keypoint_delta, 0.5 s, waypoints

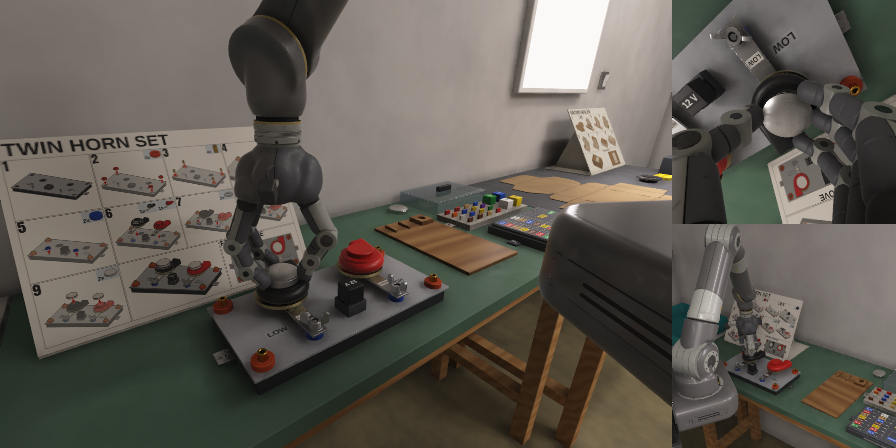R -77 235 446, -2 100 0, -100 -2 4, 47, tips 0 -33 175, 30 21 176, 0 38 179, -30 22 176. Camera 327, 0 36 93, 100 0 0

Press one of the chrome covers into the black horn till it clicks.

R500462504517500499486500500t500489500i500515501m500508499r500514501
